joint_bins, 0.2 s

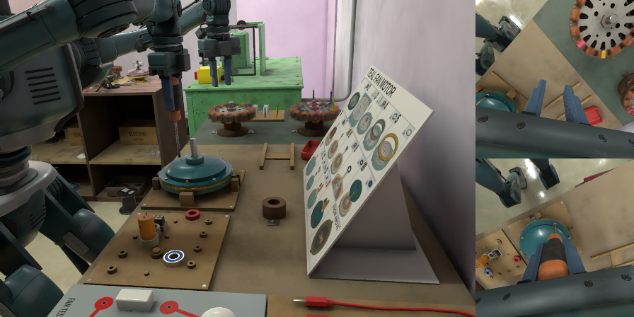R joints 110 -3 -92 92 -69 87 -75, 333 106 188, -1 -1 -100, 18 98 -1, 29. L joints 99 70 -81 109 99 -105 -15, 405 343 195, 0 0 -100, 82 57 0, 30. Torso joints 334. Base. Camera 616 -747 386, -15 92 -36, 99 14 -5

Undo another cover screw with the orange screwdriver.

121 128 135 128 121 136 45 1 128 128 128 128 128 128 128 69 128 128 128 128
